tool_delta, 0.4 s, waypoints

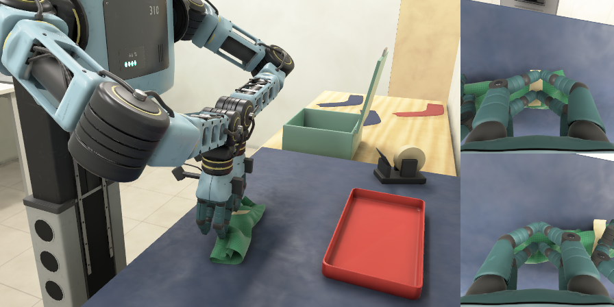R -30 446 744, -5 100 2, 27 -1 96, 0, tips 19 -2 131, 19 7 133, -19 8 131, -19 -6 131. L -1 452 863, -5 100 2, 29 -1 96, 0, tips 19 10 127, 19 -3 124, -19 -7 125, -19 5 125. Base. Camera 485, 0 35 94, 100 -1 0

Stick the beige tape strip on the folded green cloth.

R504489502500500494501t500509492i500479484m500480486r500518486 L500500507500500500500t500487492i500517487m500520486r500481486 B500500500
